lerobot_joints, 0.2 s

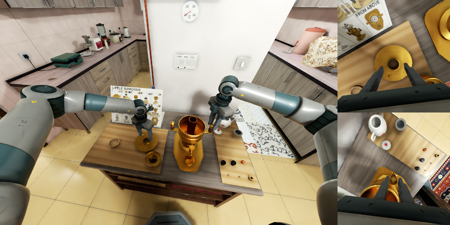R joints 76 50 -75 112 -97 96 -44, 561 -276 1014, 0 0 -100, -97 -24 0, 32. L joints 88 27 -115 96 -95 64 -140, 603 134 873, 0 0 -100, -51 -86 0, 74. Torso joints 791. Camera 140 -4 1521, 73 -3 -68, -4 -100 0
{"right_j1.pos": 75.8, "right_j2.pos": 50.4, "right_j3.pos": -75.4, "right_j4.pos": 112.0, "right_j5.pos": -97.2, "right_j6.pos": 96.3, "right_j7.pos": -44.1, "right_grip.pos": 25, "left_j1.pos": 88.3, "left_j2.pos": 27.2, "left_j3.pos": -115.0, "left_j4.pos": 95.9, "left_j5.pos": -94.7, "left_j6.pos": 64.4, "left_j7.pos": -140.2, "left_grip.pos": 58, "t1.pos": 790.8}

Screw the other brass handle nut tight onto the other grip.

{"right_j1.pos": 76.9, "right_j2.pos": 50.5, "right_j3.pos": -77.0, "right_j4.pos": 111.8, "right_j5.pos": -96.7, "right_j6.pos": 95.4, "right_j7.pos": -81.1, "right_grip.pos": 25, "left_j1.pos": 88.3, "left_j2.pos": 27.2, "left_j3.pos": -115.0, "left_j4.pos": 95.9, "left_j5.pos": -94.8, "left_j6.pos": 64.3, "left_j7.pos": -140.2, "left_grip.pos": 58, "t1.pos": 791.2}
